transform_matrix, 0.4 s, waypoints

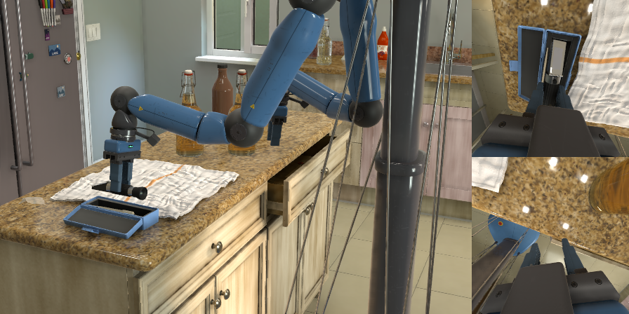R 322 -300 1007, 10 -1 -99, 48 -87 6, 46. L 558 283 1007, 2 17 -99, -15 -97 -17, 28. Base. Camera -286 1694 1579, 33 -90 -29, -94 -35 0
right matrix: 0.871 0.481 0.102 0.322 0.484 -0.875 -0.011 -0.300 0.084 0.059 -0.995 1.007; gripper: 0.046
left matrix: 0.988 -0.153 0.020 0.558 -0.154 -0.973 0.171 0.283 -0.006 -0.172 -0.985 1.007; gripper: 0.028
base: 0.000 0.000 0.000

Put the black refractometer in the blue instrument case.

right matrix: 0.871 0.481 0.105 0.322 0.484 -0.875 -0.006 -0.300 0.089 0.056 -0.995 1.006
left matrix: 0.988 -0.152 0.021 0.556 -0.154 -0.975 0.160 0.282 -0.004 -0.162 -0.987 1.001; gripper: 0.000
